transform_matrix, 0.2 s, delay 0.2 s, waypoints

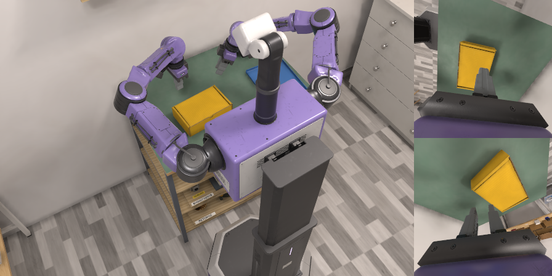R 571 -152 192, 16 40 -90, -87 49 6, 26. L 553 53 226, 0 0 -100, 100 7 0, 0. Base. Camera -555 497 1475, 53 -26 -81, -51 -86 -6
right matrix: -0.469 -0.868 0.162 0.571 -0.771 0.492 0.404 -0.152 -0.430 0.064 -0.900 0.192; gripper: 0.026
left matrix: -0.067 0.998 0.001 0.553 0.998 0.067 0.003 0.053 0.003 0.001 -1.000 0.226; gripper: 0.000
base: 0.000 0.000 0.000

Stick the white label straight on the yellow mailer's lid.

right matrix: -0.674 0.073 0.735 0.649 0.601 0.633 0.488 -0.248 -0.430 0.771 -0.470 0.152
left matrix: -0.068 0.998 0.002 0.553 0.998 0.068 0.000 0.053 0.000 0.002 -1.000 0.226
